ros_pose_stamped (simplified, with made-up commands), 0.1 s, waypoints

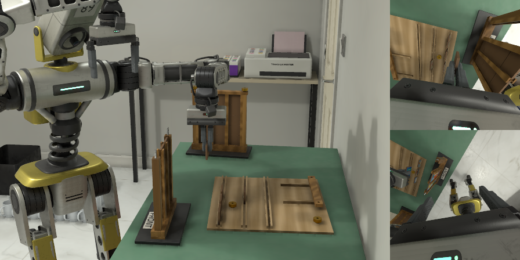R 340 31 489, 0 0 -100, 0 -100 0, 110. L 412 281 242, 0 1 -100, -66 -75 -1, 5. Base. Camera 1604 -609 762, -78 55 -30, 58 81 -1
right_pose: {position: {x: 0.3397, y: 0.0307, z: 0.4890}, orientation: {x: -1.000, y: 0.000, z: 0.000, w: 0.000}}
right_gripper: {position: 0.1100}
left_pose: {position: {x: 0.4116, y: 0.2812, z: 0.2415}, orientation: {x: -0.935, y: 0.356, z: 0.000, w: 0.003}}
left_gripper: {position: 0.0051}
base: {forward: 0.0000, left: 0.0000, turn_left: 0.000}

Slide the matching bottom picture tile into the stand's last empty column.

right_pose: {position: {x: 0.3400, y: 0.0306, z: 0.4894}, orientation: {x: -1.000, y: 0.000, z: 0.000, w: 0.000}}
left_pose: {position: {x: 0.4044, y: 0.1915, z: 0.2826}, orientation: {x: -0.936, y: 0.352, z: -0.004, w: 0.002}}
left_gripper: {position: 0.0054}
base: {forward: 0.0000, left: 0.0000, turn_left: -0.001}
